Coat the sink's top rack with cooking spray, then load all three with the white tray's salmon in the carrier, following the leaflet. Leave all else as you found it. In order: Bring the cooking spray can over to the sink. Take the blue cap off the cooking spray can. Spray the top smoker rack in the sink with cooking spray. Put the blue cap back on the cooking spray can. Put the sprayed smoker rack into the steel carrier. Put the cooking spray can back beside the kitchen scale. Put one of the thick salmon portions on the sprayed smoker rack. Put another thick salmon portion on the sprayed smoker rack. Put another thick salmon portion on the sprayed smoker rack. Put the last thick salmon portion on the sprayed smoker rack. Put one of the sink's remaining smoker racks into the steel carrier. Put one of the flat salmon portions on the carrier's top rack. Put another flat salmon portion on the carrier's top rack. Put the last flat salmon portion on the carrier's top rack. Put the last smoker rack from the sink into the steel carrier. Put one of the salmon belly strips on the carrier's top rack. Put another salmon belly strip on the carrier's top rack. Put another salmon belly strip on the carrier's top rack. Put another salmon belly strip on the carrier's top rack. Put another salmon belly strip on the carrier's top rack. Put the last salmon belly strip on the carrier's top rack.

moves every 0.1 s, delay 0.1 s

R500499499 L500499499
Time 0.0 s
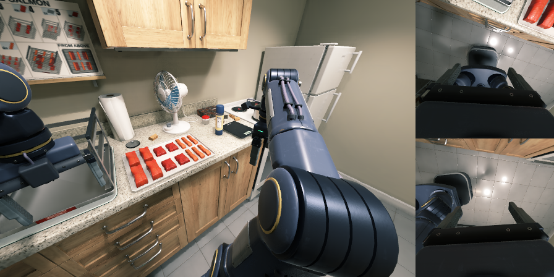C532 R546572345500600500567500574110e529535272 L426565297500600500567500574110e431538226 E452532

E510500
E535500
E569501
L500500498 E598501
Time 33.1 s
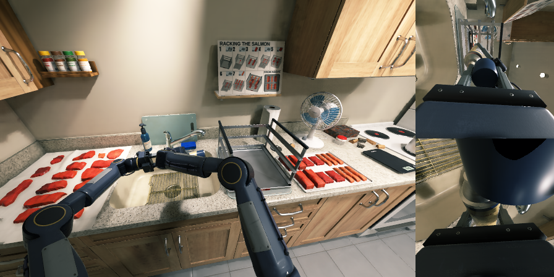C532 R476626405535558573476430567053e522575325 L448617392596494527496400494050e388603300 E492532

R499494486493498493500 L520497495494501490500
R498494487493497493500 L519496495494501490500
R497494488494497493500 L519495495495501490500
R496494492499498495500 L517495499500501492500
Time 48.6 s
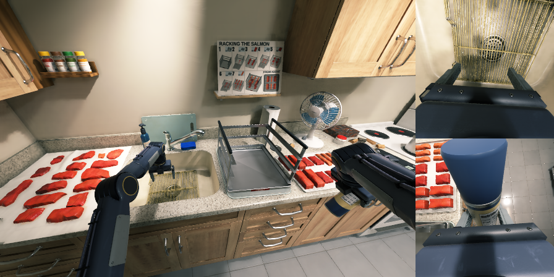C532 R628604326556582510517500401053e572538247 L433663397500600500598500518110e431588320 E492532

hold
L498500499
hold
hold
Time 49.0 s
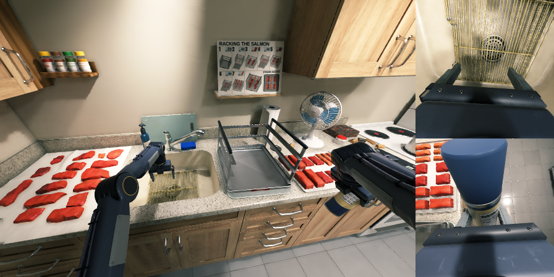C532 R628604326556582510517500401053e572538247 L433663397500600500598500518110e430588320 E492532

hold
L499514499
L499531499500501499500
L498541498
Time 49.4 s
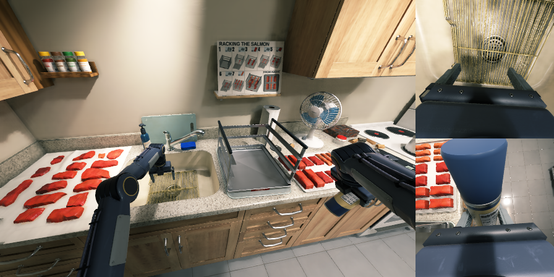C532 R628604326556582510517500401053e572538247 L432667397500600500598500518110e430589320 E492532

L498543499500501500500
L499539499
L499536499
L499529499
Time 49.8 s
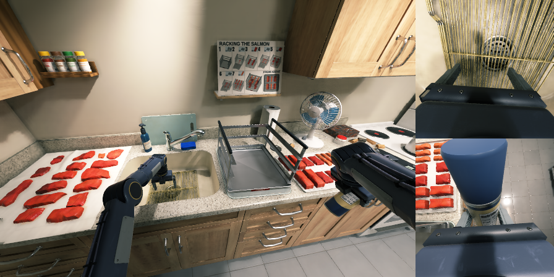C532 R628604326556582510517500401053e572538247 L432685397500600499599500516110e430599323 E492532

L499522499
L500514499
L500508499
L500504499
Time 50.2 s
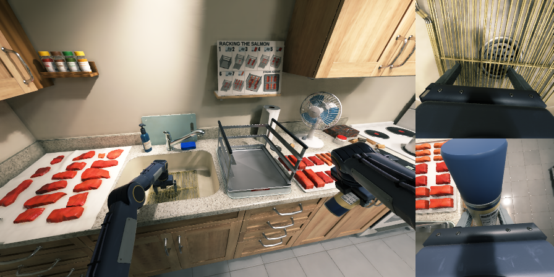C532 R628604326556582510517500401053e572538247 L432694397500600500599500516110e430605324 E492532

L499501499
hold
L500499499500500500460
L500499499500500500460
L500499499500501499460
hold
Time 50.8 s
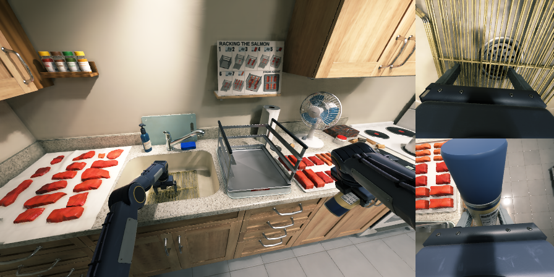C532 R628604326556582510517500401053e572538247 L432695397500600500599500516110e430606324 E492532

L499499499501500500490
L499499499501500500490
L500499499500500500490
hold
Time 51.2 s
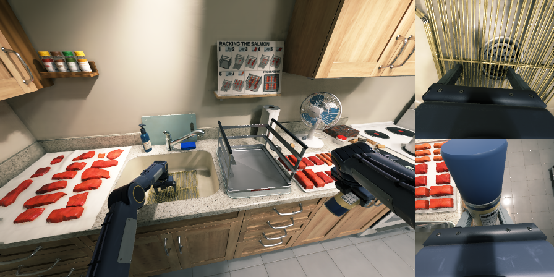C532 R628604326556582510517500401053e572538247 L432695397500600500599500516104e430606324 E492532

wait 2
L499491499
L499480499
L500465500
L500455499
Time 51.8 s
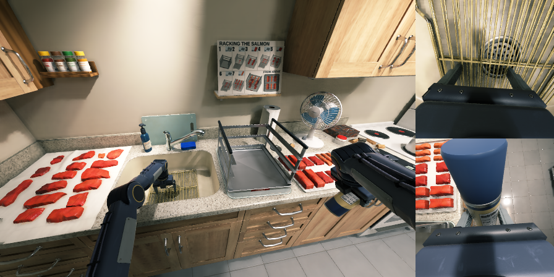C532 R628604326556582510517500401053e572538247 L432692397500600500599500516104e430603324 E492532

L500447499
L500446498
L500444499
L499445499
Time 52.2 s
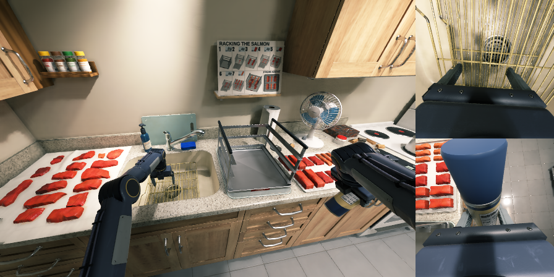C532 R628604326556582510517500401053e572538247 L432671396500600500599500516104e430591321 E492532

L500445498501499499500
L502448495501496499500
L507462483500489499500e496473486
L513476472500482500500
